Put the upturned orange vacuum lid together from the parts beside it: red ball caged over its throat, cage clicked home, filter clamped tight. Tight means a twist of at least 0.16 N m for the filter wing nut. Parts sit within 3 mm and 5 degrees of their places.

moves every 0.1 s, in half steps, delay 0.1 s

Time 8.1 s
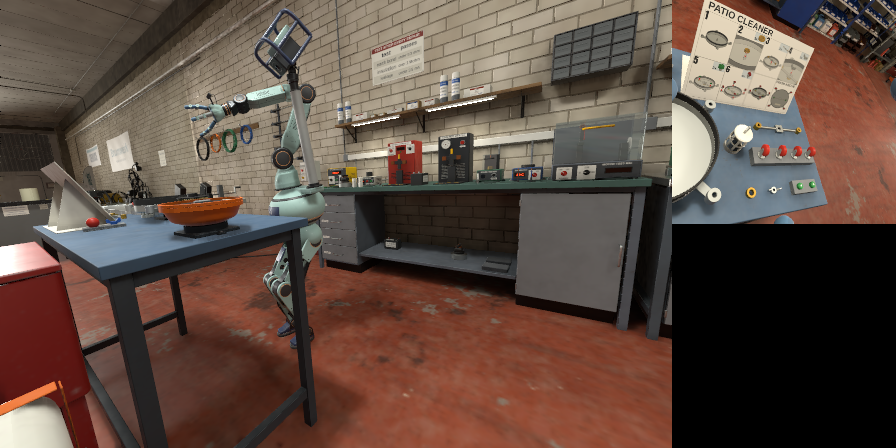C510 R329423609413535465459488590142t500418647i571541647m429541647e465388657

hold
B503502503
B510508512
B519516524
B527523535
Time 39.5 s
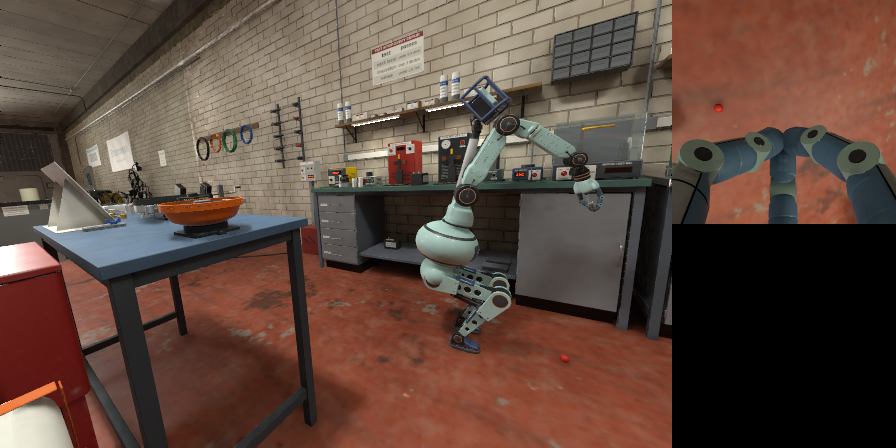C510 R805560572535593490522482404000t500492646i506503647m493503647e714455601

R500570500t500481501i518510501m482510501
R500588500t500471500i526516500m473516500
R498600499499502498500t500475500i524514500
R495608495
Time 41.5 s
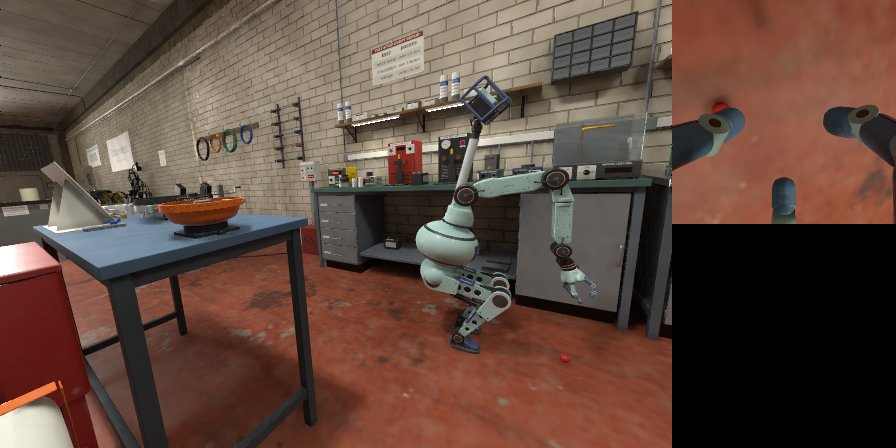C510 R788669560533593484511479403059t500463646i533519647m467519647e757525574

R464602491498504501500
R465602493498504501500
R465602495
R464602498498502499500
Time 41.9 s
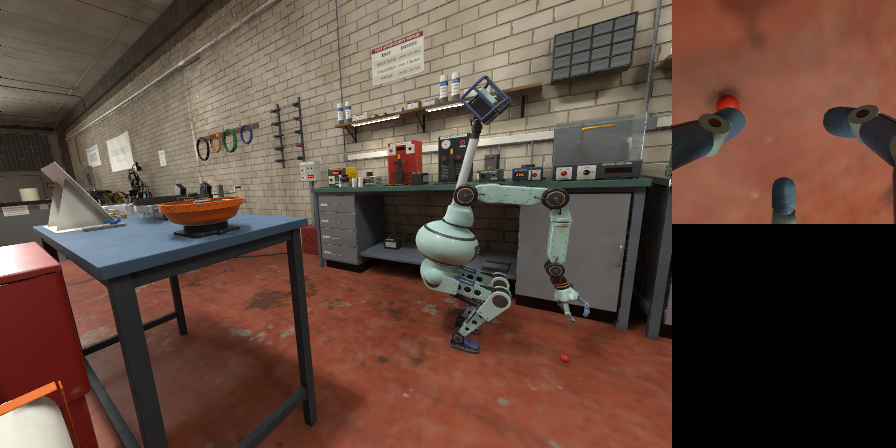C510 R779695557532593482508478403059t500463646i533519647m467519647e755553571

R463602502498504499500
R466602505
R469598509
R472586510
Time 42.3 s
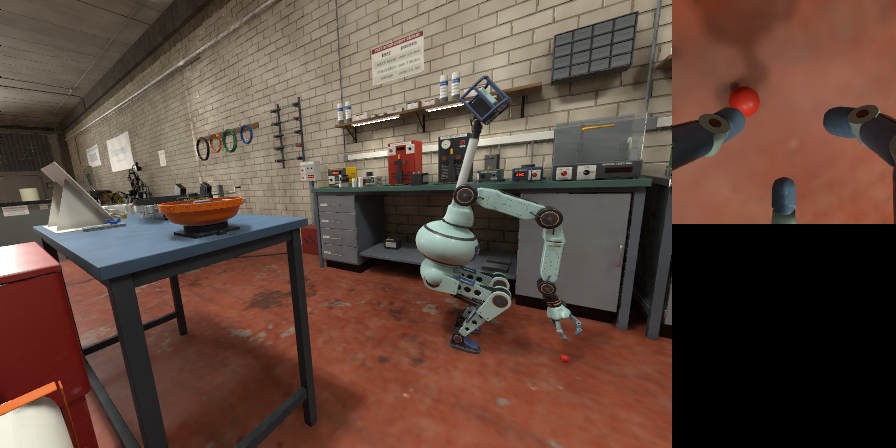C510 R773715558532593480506477403059t500463646i533519647m467519647e750570572

R478566510
R487542506
R493522504
hold
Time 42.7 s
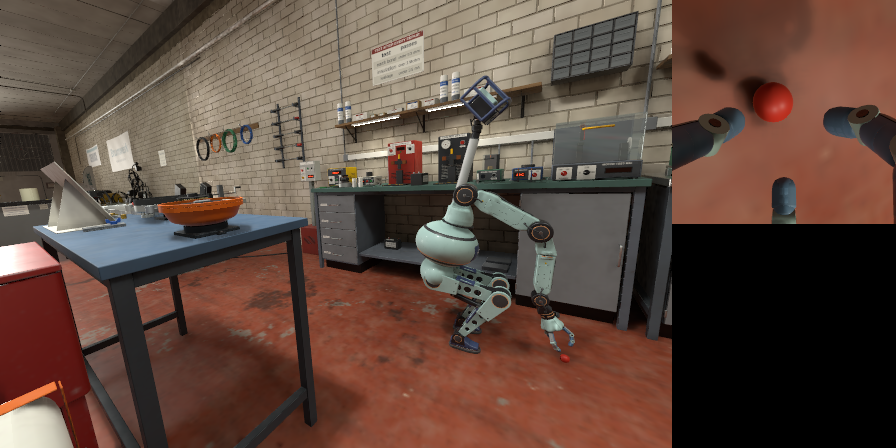C510 R768730559532593480506477403059t500463646i533519647m467519647e744585575

R500500500
hold
R500502500t500504500i496498500m504498500
R506512500t500503500i495497499m505497499
R511526501t500504500i496498500m504498500
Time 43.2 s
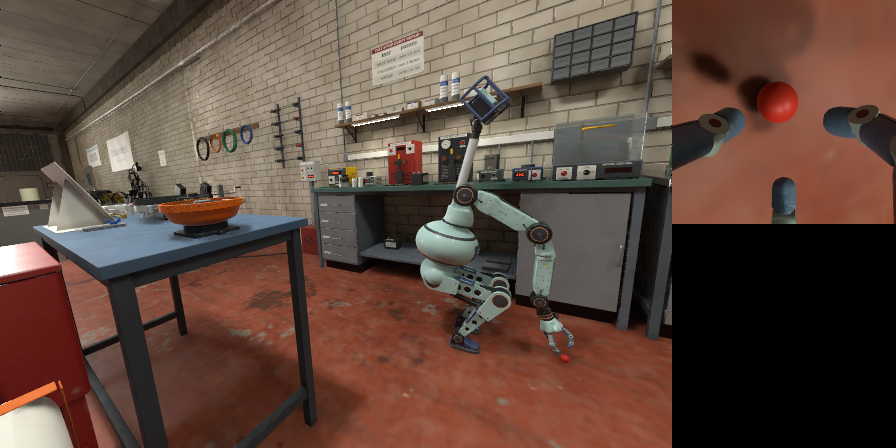C510 R768731559532593480506477403058t500463646i532519647m468519647e743586575

R513536501t500503500i496498499m504498499
R514540498t500500501i500500501m500500501
R513538496t500500501m499500500
R511534495t500499500i501500500m499500500
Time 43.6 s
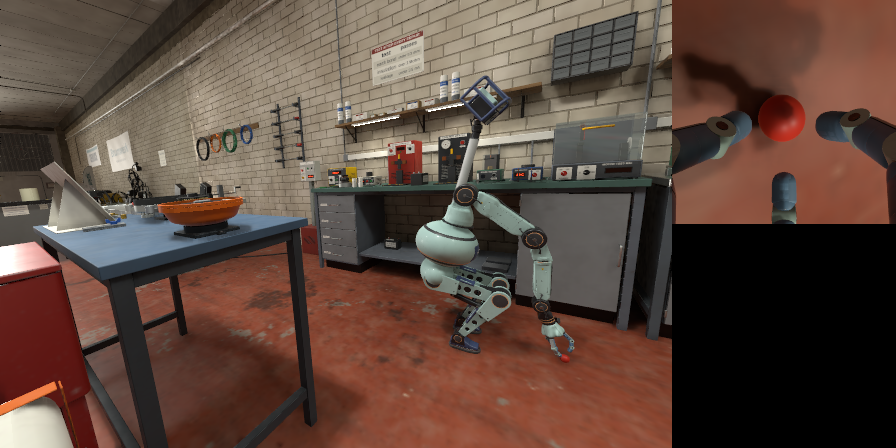C510 R771738559532593480506477403048t500467647i528516646m472516646e739595579

R511528495
R509522495t500507500i495497500m505498500
R505516496t500506500m504498500
R501510498m504498500
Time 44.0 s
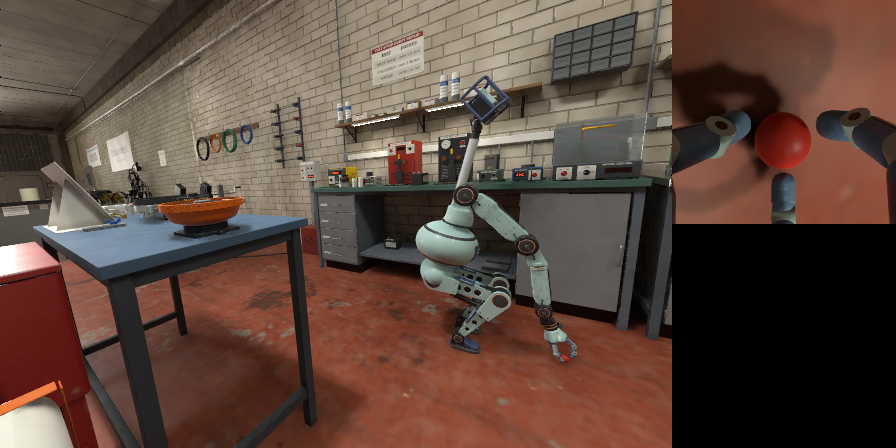C510 R773745558532593480506477403048t500468647i528516647m472516646e733603583

R502504499t500506500i495497500m504497500
R502502499t500506500i495497500m504498500
Rt500503500i495497500m504498500
Rt500503499i495497498m504498499
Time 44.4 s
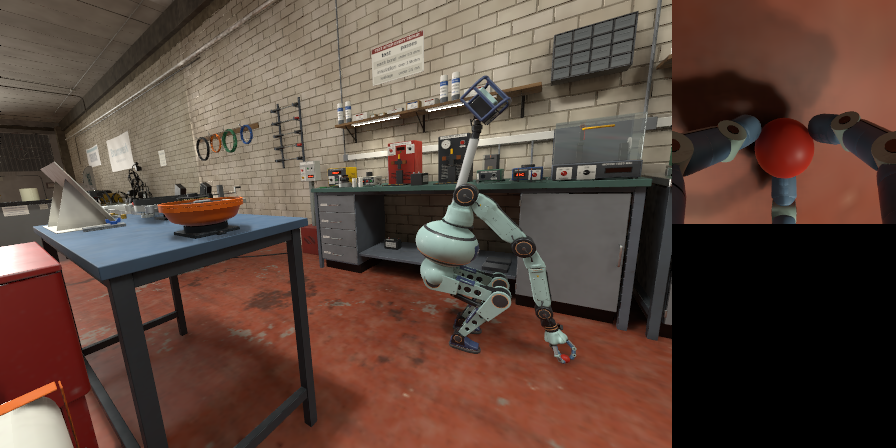C510 R773746558532593480506477403037t500474647i523513647m476514647e732605584

Rt500506497i491495496m507495497
hold
R500500500i492496496
R502490499
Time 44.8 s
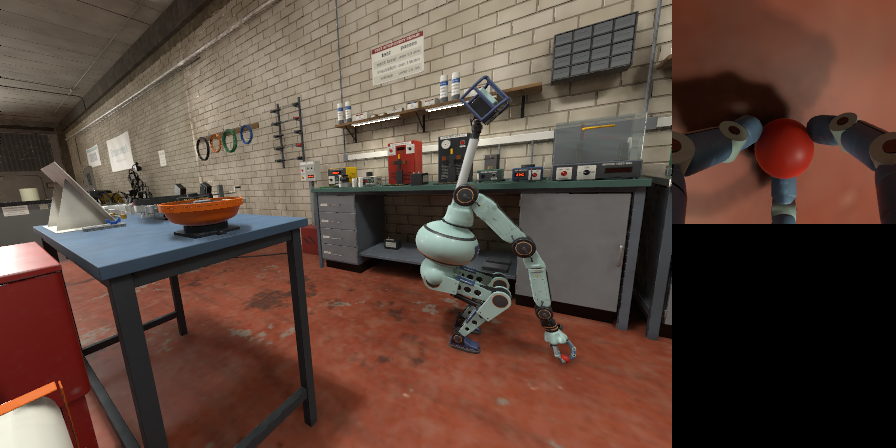C510 R773746558532593480506477403036t500475647i522513647m477513647e732605584

R505476496i493496497
R509456493
R512436492
R516420491
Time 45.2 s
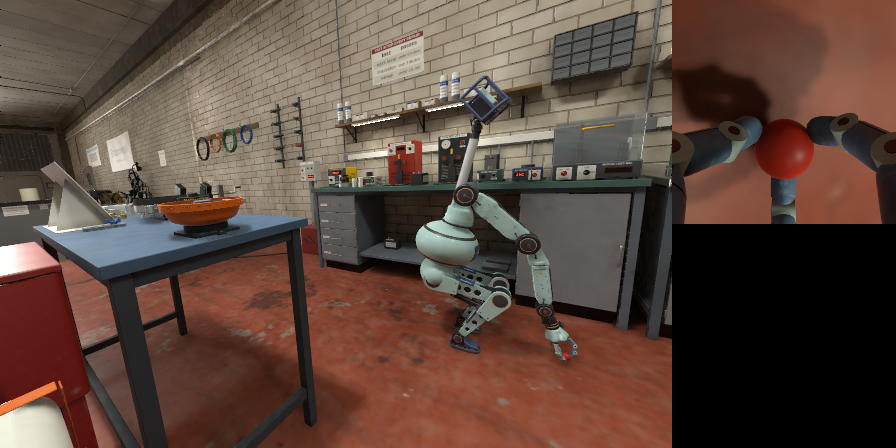C510 R774741557532592480506477403036t500475647i522513647m476513647e737599581

R520406490501500502500
R520402490
R519402493
R521400494i494495498m508497497
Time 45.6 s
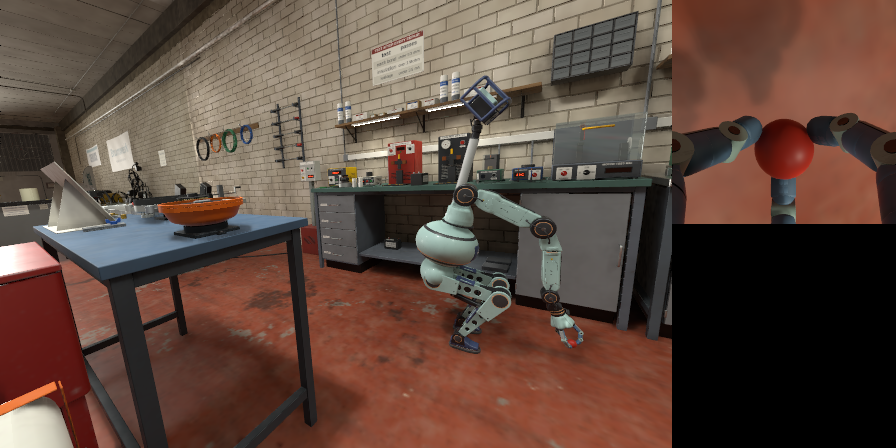C510 R778721555532593480506477403036t500475647i522513647m476513647e748577574

R524400495
R524402497501498502500
R525402499502496501500
R525404501
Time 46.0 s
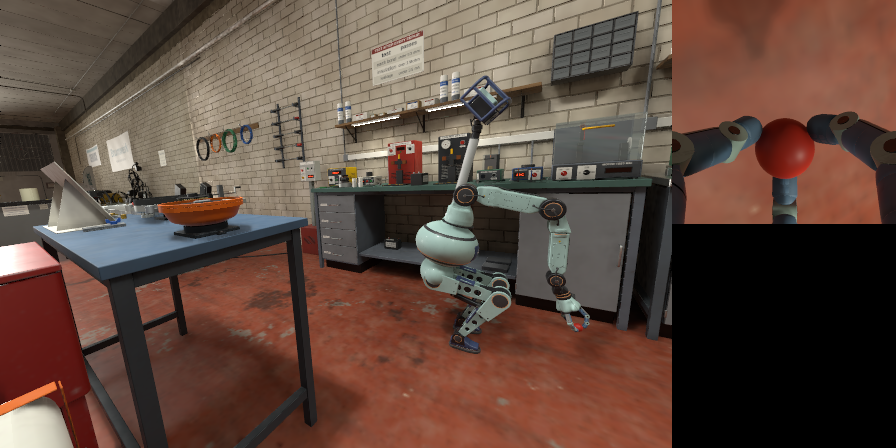C510 R783699555532593480507477403036t500475647i523513647m477514646e755555572

R526402505501496502500
R527404507501496502500i492496497m506495497
R528402511502496499500
R529406513502494499500
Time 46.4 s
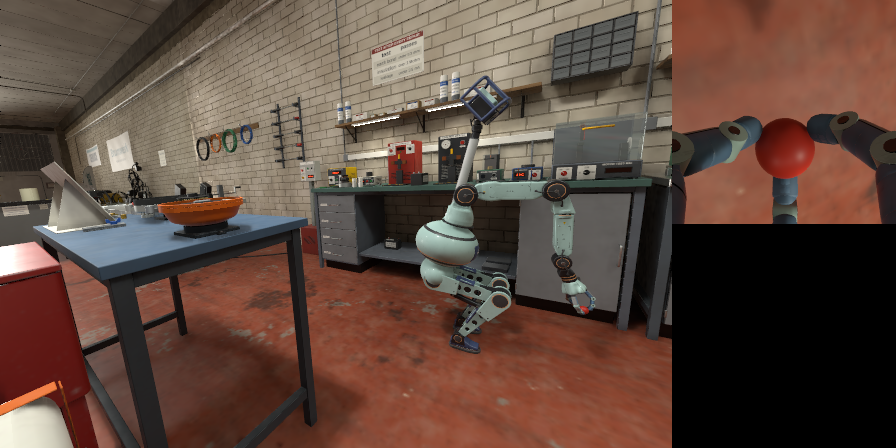C510 R788677556532593482510477403036t500475647i523513647m478514646e757533573

R531402514502494499500
R530406518502494501500
R531406522502492501500
R532406524502492499500
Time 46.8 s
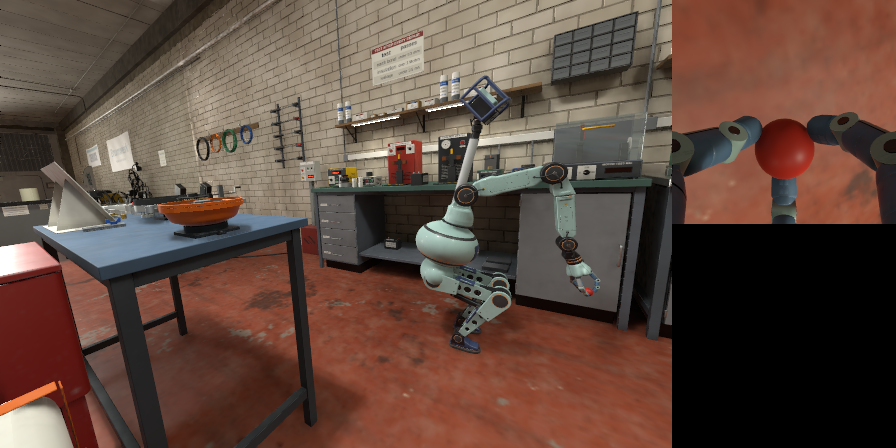C510 R794656559533593484514479403036t500475647i522513647m477513646e755513577

R530406525502492499500
R529408527502492499500
R531406529500490500500
R532408531501490502500
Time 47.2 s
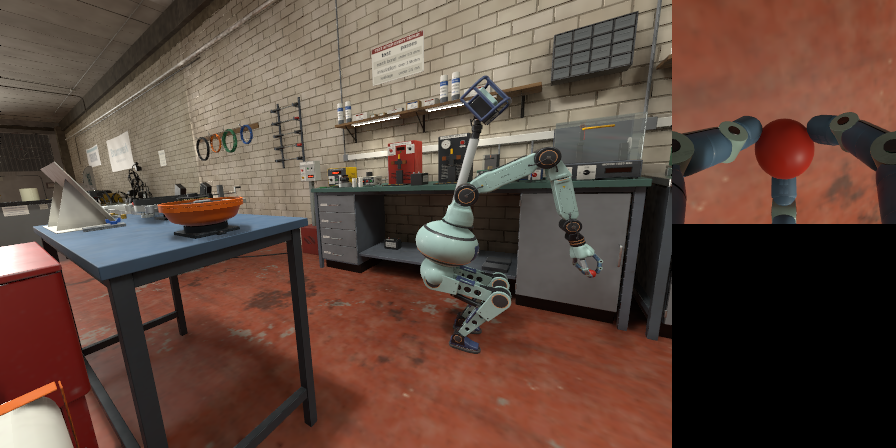C510 R801635565535593487520479404036t500475647i522513647m477513646e751495583

R530408533502490501500
R528408534501490502500
R528406534500490500500
R528406534500492500500
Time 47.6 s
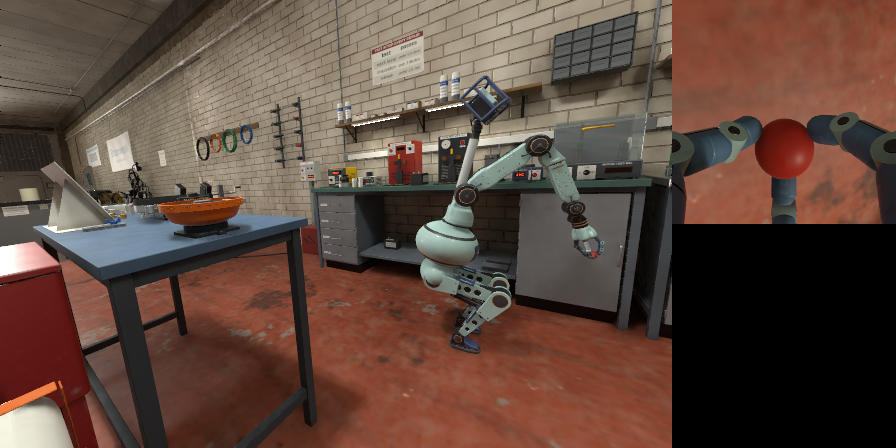C510 R808612573535593491528480406036t500475647i522513647m477513646e741478592

R526406532499492502500
R525404530499490502500
R524406526500492500500
R522404525500492500500
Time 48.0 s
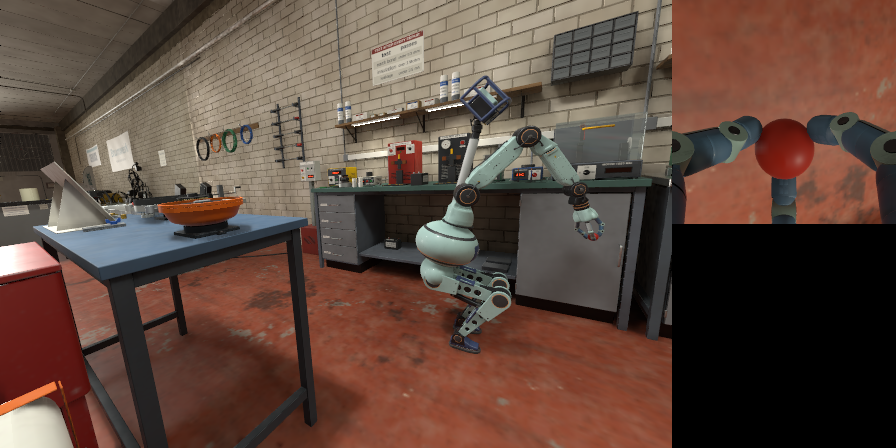C510 R812593579535593492534479408036t500475647i522513647m477513646e735470597

R519404522498494501500
R518402518499494502500
R518400512499496502500
R516404506498498501500
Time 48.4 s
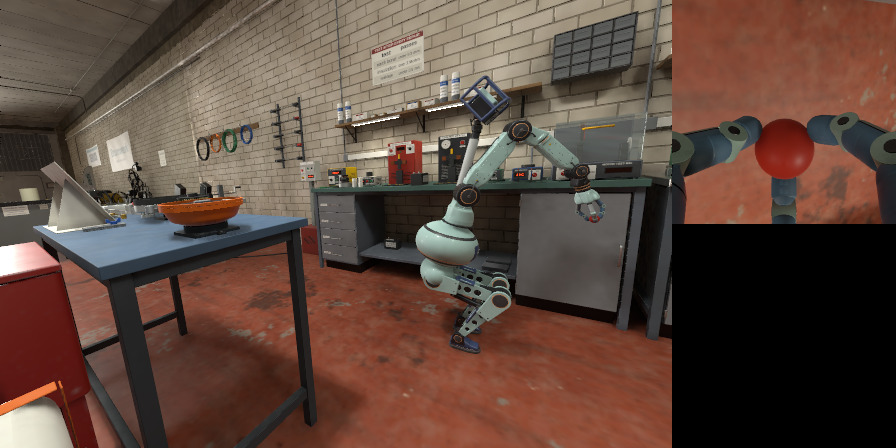C510 R817569584535593492539478411036t500475647i522513647m477513646e724460602

R513414501498500501500
R507434496
R505456495
R503478497
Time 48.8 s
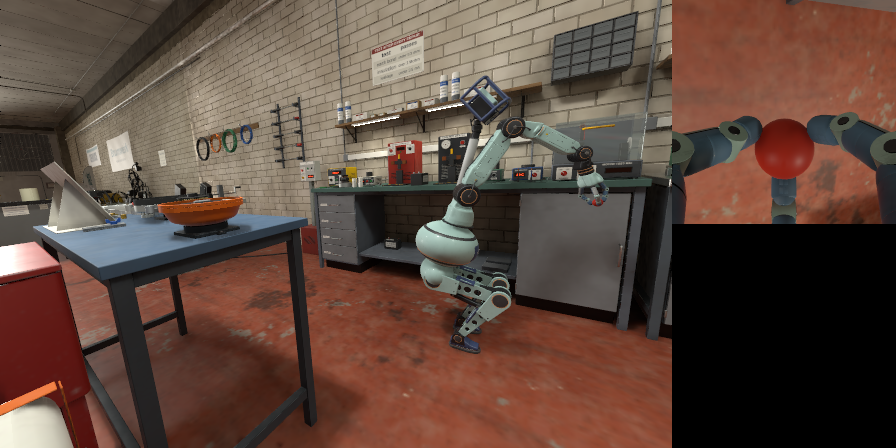C510 R819553584534593491539477411036t500475647i522513647m477513646e720458603

hold
R500500500
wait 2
R500496500m507497498
R500488500e498492501
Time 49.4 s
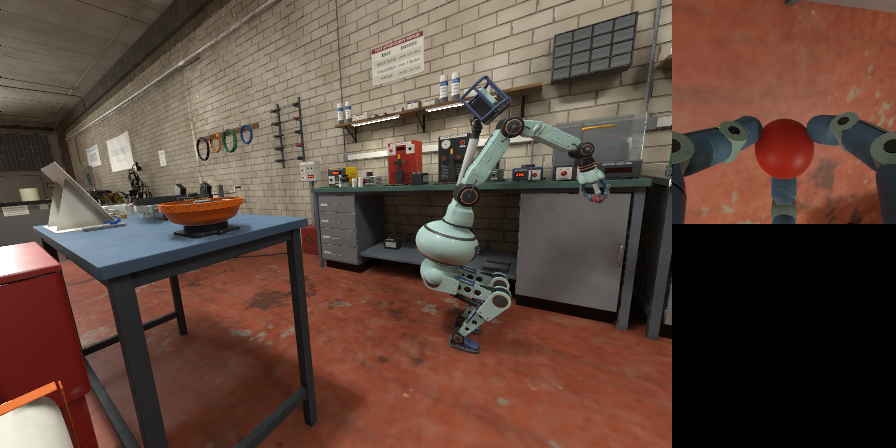C510 R819550584534594491539477411036t500475647i522513647m477513646e720457603

R500478500e499482502
R500468500e499474502
R498460501e497468505
R498452501e495462505
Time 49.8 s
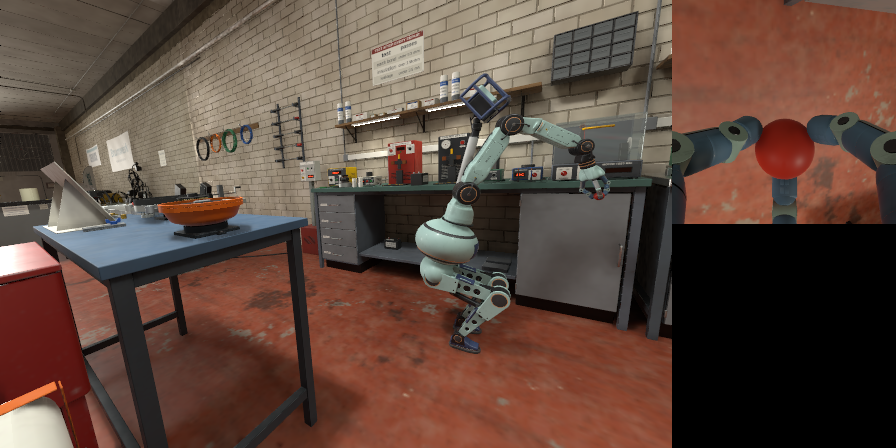C510 R819544584534594491539477411036t500475647i522513647m477514646e719452603

R498444501e493458506
R500452500498500501500e497460505
R502458499e499462504
R500462500e501462504
